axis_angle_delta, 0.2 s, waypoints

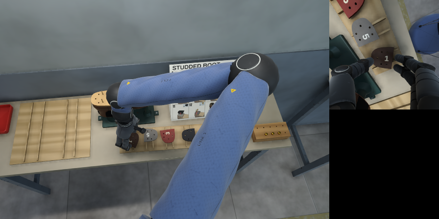R 613 -229 836, 0 0 -100, -86 51 0, 54, tips 0 -39 177, 15 37 178, -15 37 178. Base. Camera 197 -320 1898, 45 -7 -89, -12 -99 2

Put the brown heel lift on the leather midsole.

position: 0.1 0.0 -0.4; gripper: 5.4; thumb: 0.0 0.0 0.0; index: 0.0 0.0 0.0; middle: 0.0 0.0 0.0
base: 0.0 0.0 0.0
